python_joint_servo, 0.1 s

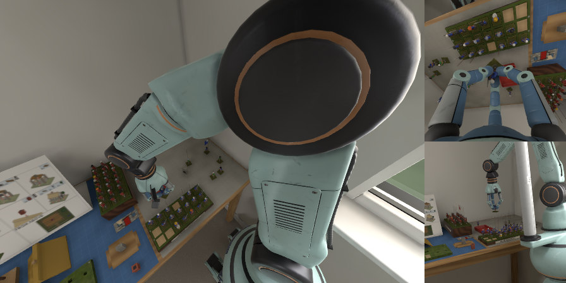R joints -26 4 121 -10 48 -12, 332 146 193, 1 -6 -100, 71 70 -3, 6, tips 0 -13 146, 9 5 146, -9 5 146. Torso joints 268. Base. Head -41 46. Camera 34 157 698, 53 -46 -72, -65 -76 0
arm.servo_j([-0.454, 0.071, 2.119, -0.166, 0.842, -0.213])
arm.gripper.move(0.006)
arm.move_thumb(0.000, -0.013, 0.146)
arm.move_index(0.009, 0.005, 0.146)
arm.move_middle(-0.009, 0.005, 0.146)
torso.move(0.268)
base.move(0.000, 0.000, 0.000)
head.move(-0.713, 0.801)

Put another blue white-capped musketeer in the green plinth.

arm.servo_j([-0.614, 0.165, 2.117, -0.195, 0.800, 0.316])
arm.gripper.move(0.000)
arm.move_thumb(0.000, -0.007, 0.143)
arm.move_index(0.005, 0.001, 0.143)
arm.move_middle(-0.004, -0.002, 0.142)
